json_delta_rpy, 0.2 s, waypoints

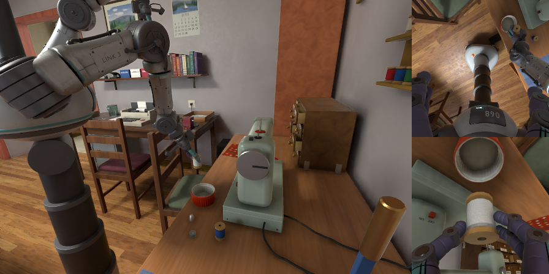R 380 -113 932, 51 -6 -86, 11 99 0, 23, tips 0 -18 96, 8 17 97, -8 16 97. L 324 41 1332, 0 0 -100, 0 -100 0, 83, tips 0 50 96, 8 -49 97, -8 -49 97. Camera 64 -642 1213, 54 78 -32, 81 -58 -5

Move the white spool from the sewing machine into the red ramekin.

{"right": {"position": {"x": 0.3, "y": -0.1, "z": -47.3}, "grip": 0.09, "thumb": {"thumb_x": 0.0, "thumb_y": 15.2, "thumb_z": -5.2}, "index": {"index_x": 0.0, "index_y": -11.0, "index_z": -3.1}, "middle": {"middle_x": 0.0, "middle_y": -12.1, "middle_z": -4.0}}, "left": {"position": {"x": -0.1, "y": -0.2, "z": 0.0}}}
